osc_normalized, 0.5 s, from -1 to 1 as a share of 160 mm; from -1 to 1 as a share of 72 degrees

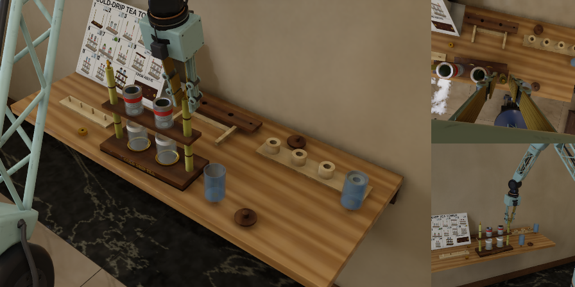R 764 86 265, 17 -4 -98, -21 -98 0, 37. Base. Camera -164 -387 957, 72 30 -63, 39 -92 0

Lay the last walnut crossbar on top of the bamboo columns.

[0.118, 0.017, 0.371, -0.007, 0.010, 0.095, 0.58, 0.000, 0.000, 0.000]
